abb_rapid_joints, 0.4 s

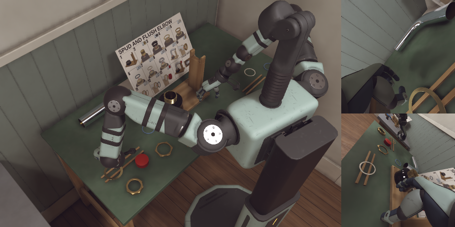R joints 115 27 33 118 5 4 -81, 417 -58 876, -1 0 -100, 34 94 0, 68, tips 13 -1 104, 20 79 106, 5 79 105, -8 34 55. L joints 116 37 -43 112 -54 34 -44, 377 485 838, 12 3 -99, -96 -26 -12, 9, tips 14 -24 91, 15 -55 92, 6 -37 62, -8 -34 55. Torso joints 754. Base. Camera -351 591 2013, 54 -31 -79, -50 -86 0
T_ROB_R: MoveAbsJ [114.8,27.3,33.2,117.5,4.5,4.3,-81.4], vmax, fine, tool0;
T_ROB_R: g_MoveTo 67.6;
T_ROB_R: Set_thumb [12.9,-1.0,104.4];
T_ROB_R: Set_index [19.7,79.1,105.5];
T_ROB_R: Set_middle [4.9,79.5,105.2];
T_ROB_R: Set_ring [-8.2,33.5,55.2];
T_ROB_L: MoveAbsJ [116.4,37.1,-42.9,112.4,-53.6,34.3,-43.9], vmax, fine, tool0;
T_ROB_L: g_MoveTo 8.7;
T_ROB_L: Set_thumb [14.2,-24.2,90.7];
T_ROB_L: Set_index [14.5,-54.5,91.7];
T_ROB_L: Set_middle [5.6,-36.5,62.1];
T_ROB_L: Set_ring [-8.2,-33.9,55.5];
Set_torso [753.9];
Set_base [0.0,0.0,0.0];

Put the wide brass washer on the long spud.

T_ROB_R: Set_thumb [12.8,-0.7,104.4];
T_ROB_R: Set_index [19.7,78.3,105.6];
T_ROB_R: Set_middle [4.9,79.4,105.3];
T_ROB_L: MoveAbsJ [111.3,40.1,-38.8,109.8,-54.3,36.4,-46.6], vmax, fine, tool0;
T_ROB_L: g_MoveTo 8.9;
T_ROB_L: Set_thumb [14.3,-24.2,90.0];
T_ROB_L: Set_index [14.3,-54.7,91.7];
T_ROB_L: Set_middle [5.0,-36.6,61.3];
T_ROB_L: Set_ring [-8.2,-34.1,55.6];
Set_base [0.0,-0.2,0.0];
